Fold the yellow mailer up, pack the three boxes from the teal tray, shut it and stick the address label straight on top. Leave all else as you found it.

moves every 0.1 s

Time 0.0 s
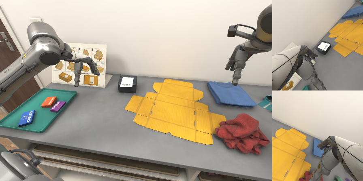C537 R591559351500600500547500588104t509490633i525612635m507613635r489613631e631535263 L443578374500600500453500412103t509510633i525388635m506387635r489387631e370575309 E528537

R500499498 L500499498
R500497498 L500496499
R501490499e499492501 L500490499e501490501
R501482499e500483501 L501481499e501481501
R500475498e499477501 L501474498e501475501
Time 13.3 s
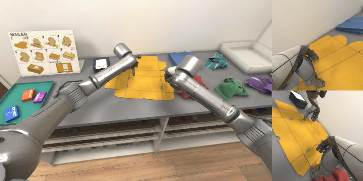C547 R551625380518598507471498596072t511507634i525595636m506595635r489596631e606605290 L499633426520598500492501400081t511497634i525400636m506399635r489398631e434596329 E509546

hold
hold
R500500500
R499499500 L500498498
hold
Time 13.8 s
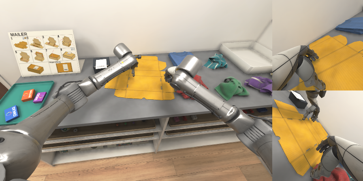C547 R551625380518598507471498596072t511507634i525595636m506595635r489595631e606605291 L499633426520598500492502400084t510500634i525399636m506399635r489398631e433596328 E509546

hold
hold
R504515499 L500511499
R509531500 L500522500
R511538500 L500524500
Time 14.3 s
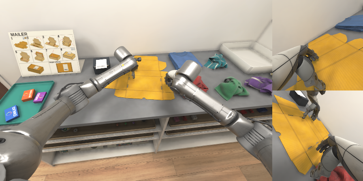C547 R554633380518598507471499596072t511507634i525595636m506595635r489595631e607607288 L499639426520598500492501400084t510500634i525399636m506399635r489398631e434598328 E509546

R512532500 L500518499
R512522500 L500513498
R513513500 L499510498
R513506500 L499507499
R513503501 L499510499
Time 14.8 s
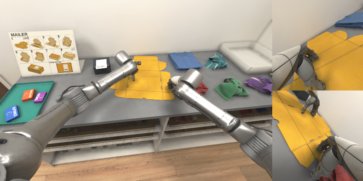C547 R560642381518598507471498596072t511507634i525595636m506595635r489595631e609611284 L499643427520598501492502400084t510500634i525399636m506399635r489398631e436600327 E509546

R508501501 Lm500499501
hold
L499510498t500499500m500498501
hold
Lm500497501
hold
Lt500498500
R499500501 Lm500497502
hold
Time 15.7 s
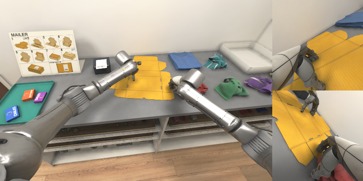C547 R562642382518598507471498596072t511507634i525595636m506595635r489595631e610611283 L499644427520598501492502400085t510501633i525399636m506400635r489398631e436600328 E509546

Lm500496502
hold
hold
L490510496t500497501m500495501
L481510493499501499500e482505496
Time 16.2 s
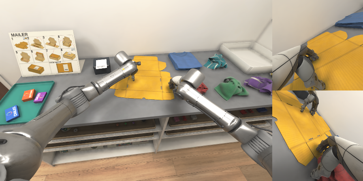C547 R562643382518598507471498596072t511507634i525595636m506595635r489595631e609611284 L497643426520598501492503400084t511498634i525399636m508396636r489398631e435601327 E509546

L474510491
L472511490499502500500
L472511490t500499500m499500500
L473511489500502500500t500494500i500504500m499503500
L474511485500503500500t500489500i500507501m498506500
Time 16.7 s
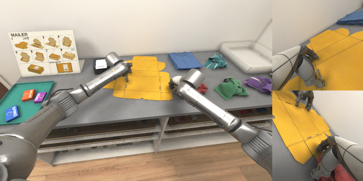C547 R562642382518598507471498596072t511507634i525595636m506595635r489595631e609611283 L486643422521598500490502401078t512491634i525401636m507392635r489398631e423602324 E509546

L476511483500503500500t499492500m499507500
L477511481500503500500t499501500i500502500m499507500
L479510479500503500500t498508500i500498499
Rr500499500 L481510477500504500500t497513500i500497499
Rt500506500i500496500m500498500r500495500 L484510477500504500500t497515500i500496499m500503500
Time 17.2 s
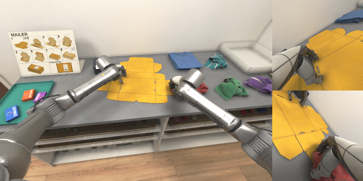C547 R562642381518598507471498596072t511507634i525595636m506595635r489595631e610611283 L477643412521598499485503401063t514480634i525403636m506397635r489398631e410606317 E509546

Rt500512500i500493500m500496500r500494500 L490510483t497516500i500497500
Rt500515499i500492500m500495499 L495510491
Rt500510499i500494500m500494500r500495500 Lt497517500i500499500
Rt500505499i500494500m500493500r500493500 Li500499500
Rt499502500m500493500r500491500
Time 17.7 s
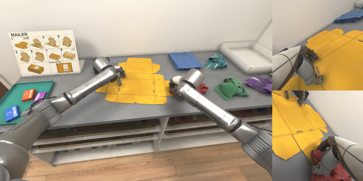C547 R562642382518598507471498596049t514520634i525585636m506587635r489587631e610611283 L475643410521598499483502401065t513481633i525400636m506399635r489398631e407606315 E509546

Ri500496500m500495500r500492500 Lt497517501
Rm500496500r500494500
Ri500498500m500497500r500495500 Lm500499501
Ri500498500r500496500 Lt497518500
Rm500498500r500497500
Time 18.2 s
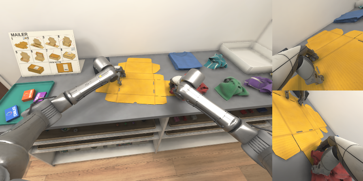C547 R562642381518598507471498596043t514520634i524580636m506580635r489576631e610611283 L475643410521598499483502401065t513481634i525399636m506399635r489398631e407606315 E509546

Rr500498500
Ri500499500m500498500r500498500
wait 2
Ri500499500r500499500
Rt500506499i500497499m500498500
Rt501511499i500494499m500497500
Rt501512498i500494499m500496499r500499500
Rt500510498i500495499m500496499r500498500
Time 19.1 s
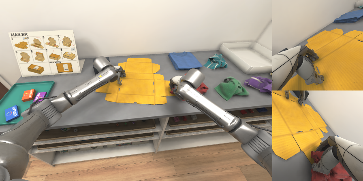C547 R562642382518598507471498596030t515529633i524574635m506575635r489573631e610611283 L475643410521598499483502401065t513481634i525399636m506399635r489398631e407606315 E509546

R502497500t500508498i500495499m500496499r500496500
R506493501t500505499
R510491503t499504500i500497500m500497500
R513492504t499503500i500497500m500497500r500498500
R517494504t499504499m500497500r500498500
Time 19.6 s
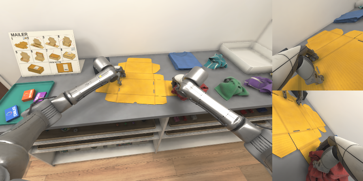C547 R565640383518598507471498596018t516535632i525569634m506570634r489569631e612609283 L476643410521598499483502401065t513481634i525399636m506399635r489398631e407606315 E509546

R520497504t500504499i500496500m500497500r500497500
R521499504t499504499m500497500r500497500
R522500504t499503500i499497500r500497500
R518500503t499503500i499497499m500497500r499497500
Rt499503500i500496499
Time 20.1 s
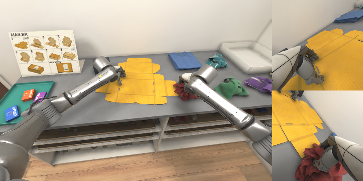C547 R576639385517598507471498596011t517539632i524566634m506566634r489565631e616606281 L475643410521598499483502401065t513481634i525399636m506399635r489398631e407606315 E509546

Rt499503499i500496499m500498500r500497500
Rt499503499m500498499
Rt499504499i499496499
Rt499503499m500498500r500498500
Rt499503499
Rt499503499
Rt500504499i500496499 L493511493499501500500
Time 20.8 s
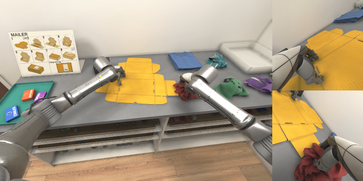C547 R576639385517598507471498596007t517540632i524564634m506563634r489562632e617606281 L476643410521598499483502401065t513481634i525399636m506399635r489398631e407606315 E509546

Rt500504499 L488511488499502500500
Rt500504499 L483511485500502501500
Rt500504499i499495499m500498499r500498500 L483511485500502500500e482502488
Rt500504499 L482511485500503500500
Rt499503500m500498500 L482511486500503500500
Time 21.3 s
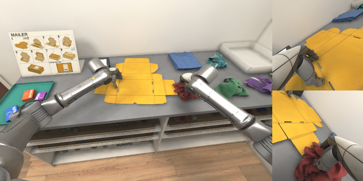C547 R576639385517598507471498596006t517541632i524564635m506563634r489561632e616606281 L469643404520598497479502402075t512488634i525399636m507396635r489398631e399606312 E509546

Rt499502500i500496499 L482511486500503500500t499509500i500502500m499504500r500503500
Rt499501500r500498499 L483511485500503500500t498514499i500499500m499504500r500500501
Rt499500500 L487511488t497516499m499504500r500499500
Rt499499501i500497500 Lt497519498
Rt499498501i500498500r500498500 Lt497520498
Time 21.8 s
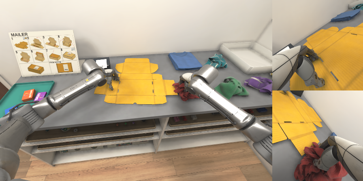C547 R576639385517598507471498596008t517539634i525565636m506562635r489560631e617606281 L464643401520598497476502403077t512492634i525398636m507398635r489398631e393605308 E509546

Lt497520497
Rm500499500r500497500 Lt497518497
Lt498512497
Rt500499500 L498509497t499504499
Lt500501500m497504502r499501500
Lt500497501
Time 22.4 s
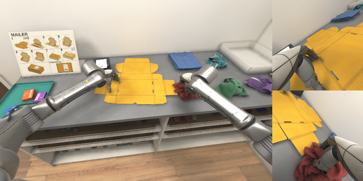C547 R576639385517598507471498596009t516538634i525565636m506561635r489558632e617606281 L464644400520598498476503403096t509510632i525398636m508397634r489397631e393605307 E509546

Lt501495501
Rt500499500m500501500r500500499 Lt501493501
Rt499494501i500504500m501507501r500508500 Lt501492501
Rt498486501i500513500m500515501r500519500 Lt501490501m496505502
Rt497483500i500517500m500514500r500522500 Lt502490501m496506502
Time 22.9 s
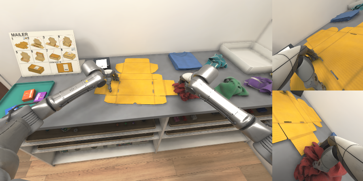C547 R576639385518598507471498596027t515529635i525573636m506572636r489571632e617606282 L464644400520598498475503403091t510505633i525398636m507396635r488398631e392605307 E509546

Rt498485500i499514500m500514500 Lt502490501
Rt498489499i500507500r500508499 Lm497507501
Rt499492499i500502500m500505500 Lt501492501
hold
R499496500r500501500 Lt501491501
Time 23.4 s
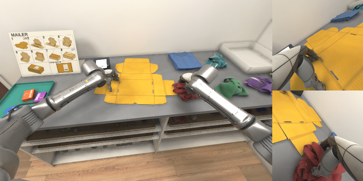C547 R576639385518598507471498596051t513516633i525583636m506583635r489583631e616606282 L464643401520598498475503403088t510502633i525398636m507397636r488398631e392605307 E509546

R497485499t499496500i500502500m500503500r500503500
R495475498i500503500r500504500 L498509498t502490501m497508501
R493471499t500498501i500504500m500504500r500505500 L498505498m497508500
R492474500499501500500t500501501r500503500 L498501498t502490501
R489480504499502501500t500500501i500505500m500504500r500504500 L498497498m497508500
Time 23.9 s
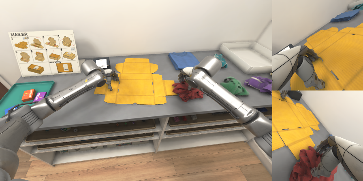C547 R574627384518598507472499596058t512512634i525587636m506587635r489588631e617602284 L464643400520598497476503403078t511494634i525398636m505401635r488398631e392605307 E509546

R487487507499504502500i500503500r500502500 L498494499499499500500t500497500i500499499m498504500r501499500
R485495510498506503500t499497500i500505500m500505500r500505500 L495493500499498500500t499505500i500499500m499500500
R483501513498507504500t500498500i500502500m500502500r500502500 L492494501499497500500i500501500m501497500r500501500
R482505515498508504500t499496500i500505500m500505500r500505500 L490496502499497500500t499508500i500498500m502493500r500498500
R482505516498508504500i500502500m500502500r500502500 L489498502499497500500t500503500i500501500m502496500r500501500
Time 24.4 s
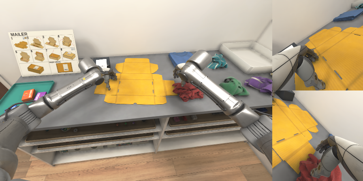C547 R565627391512599501483501599068t512509634i525593636m507593635r489594631e609601292 L460641400521598496480501402085t510500634i525397635m505399636r488397631e391604306 E509546

R482505516498508504500t499495500i500505500m500505500r500505500 L489498502499497500500t499504500i500497500m502494500r500497500
R482505516498508504500t500497500i500502500m500503500r500503500 L489498502499496500500
R482505515499508504500t499495500i500505500m500506500r500505500 L489498502499496500500t499504500i500496500m501495500r500496500
R483505515499508503500m500504500 L490498502499497501500
R485506513499507503500t499494500i500506500m500505500r500506500 L490498501499497501500t500503500i500498500m500497500r500498500
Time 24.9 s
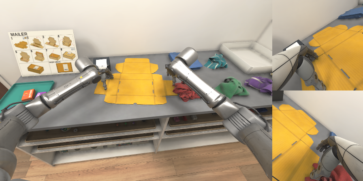C547 R556630399505600496498505600081t511503635i525599636m507600635r489600631e596601300 L454641402520598496486499401095t510504634i525393635m507393636r488393631e390602306 E509546

R488506511499506503500r500504500 L490498502499497500500t500503500i500498500m500497500r500497500
R492507507500504502500t499495499i500505500m500505500r500505500 L489498502499497500500
R495508503500502501500i500504500m500504500r500504500 L489498502499497500500t500502500i500498500m500498500r500497500
R498508500t499496500i500504500m500505500r500505500 L490498502499497501500
R501509499t500497500r500503500e499500500 L490498502499496501500t500502500i500498500m500498500r500498500
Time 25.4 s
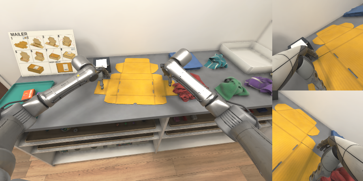C547 R552634402502600494503506600094t510496634i525606636m507606636r489607631e590601302 L449640403521598495491497400101t509508634i525390635m507390636r488389631e388601306 E509546

R501510499t499496500i500504500m500505500r500504500 L490498502499496500500
R501510499 L490498502499497500500t500502500i500498500m500497500r500498500
R501509499t499496499i500504499m500505500r500505500 L490498502499497500500
R501508499r500503500 L491498501
L495498500500498501500t500501500
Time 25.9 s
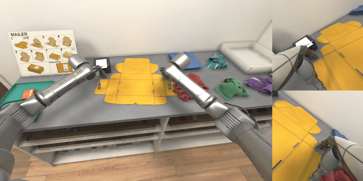C547 R552639402502600494503506600104t509491633i525612635m507612636r488613631e590603301 L444640405521598494496495400103t509510633i525389635m507387636r488387631e387600305 E509546

hold
R501499498 L501499499500500500500
hold
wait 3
R501498498
hold
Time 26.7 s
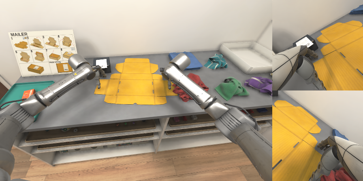C547 R552640402502600494503506600104t509490633i525612635m507613636r488613631e590603301 L443640405521598494497495400103t509510633i525390635m507387636r488387631e387600305 E509546

hold
R501499499
hold
R501499499
R501503498500501500500 L501501499
R501509498 L501505499
R499511496 L501507498
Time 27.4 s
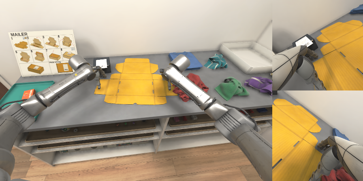C547 R553641402502600494503506600104t509490633i525612635m507613636r488613631e590604301 L443641405521598494497495400103t509510633i525390635m507387636r488387631e387601305 E509546

R497510494500501500500 L501508498
R493506490500502500500 L497506498500501500500
R489502486500503500500 L493503498500502500500
R486501483500503500500m500498500 L489502498500503500500
R485501482500504500500i500499500 L486502498500503500500m498501500
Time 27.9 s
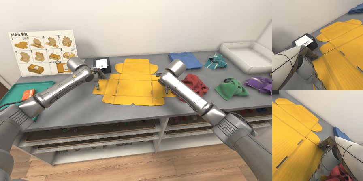C547 R547644396502600495508504600104t509490633i525613634m506614635r488613631e589608298 L440643405521598495493496400103t509510633i525390635m508386635r488387631e386601304 E509546

R487501481499504500500m500498500 L485502497499503501500
R489501479499504500500m500498500 L486501495499504500500m497502500
R491501476499504500500 L488501491499505500500
R492501474499503500500m500497501e502510491 L490501487499505500500m497503501
R495501480498502501500 L494501488
